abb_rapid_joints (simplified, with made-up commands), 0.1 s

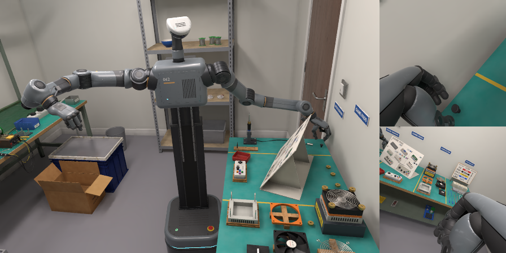R joints 45 95 -44 70 -39 89 108, 501 -417 435, -12 15 -98, 43 90 8, 0, tips 24 44 80, 24 48 124, 6 44 75, -13 40 67. L joints -31 32 70 54 -121 43 148, 43 821 61, 1 6 -100, -41 -91 -5, 30, tips 16 -24 123, 26 -70 125, 6 -70 125, -13 -40 67. Torso joints 769. Base. Camera 1527 119 910, -90 -5 -44, -2 100 -8
T_ROB_R: MoveAbsJ [45.0,94.7,-44.3,70.3,-39.1,89.3,107.9], v10, fine, tool0;
T_ROB_R: g_MoveTo 0.0;
T_ROB_R: Set_thumb [23.9,44.2,80.4];
T_ROB_R: Set_index [23.5,47.5,124.0];
T_ROB_R: Set_middle [5.6,43.7,75.0];
T_ROB_R: Set_ring [-13.1,40.2,66.9];
T_ROB_L: MoveAbsJ [-30.7,32.0,69.9,53.6,-121.0,42.6,148.3], v10, fine, tool0;
T_ROB_L: g_MoveTo 29.6;
T_ROB_L: Set_thumb [16.5,-23.9,123.2];
T_ROB_L: Set_index [25.6,-69.9,124.6];
T_ROB_L: Set_middle [5.6,-69.9,124.7];
T_ROB_L: Set_ring [-13.1,-40.1,66.6];
Set_torso [769.1];
Set_base [0.0,0.0,0.0];

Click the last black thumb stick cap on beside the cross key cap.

T_ROB_R: MoveAbsJ [44.9,94.7,-44.3,70.4,-39.0,89.3,107.9], v10, fine, tool0;
T_ROB_R: Set_thumb [23.1,43.6,80.3];
T_ROB_R: Set_index [23.8,46.7,123.9];
T_ROB_R: Set_middle [5.6,44.0,75.8];
T_ROB_R: Set_ring [-13.0,40.2,66.8];
T_ROB_L: MoveAbsJ [-28.8,32.3,69.0,51.3,-123.5,40.0,151.7], v150, fine, tool0;
T_ROB_L: Set_thumb [16.6,-23.6,123.2];
T_ROB_L: Set_index [25.2,-70.0,124.6];
T_ROB_L: Set_middle [5.6,-70.0,124.6];
T_ROB_L: Set_ring [-13.1,-39.9,66.5];
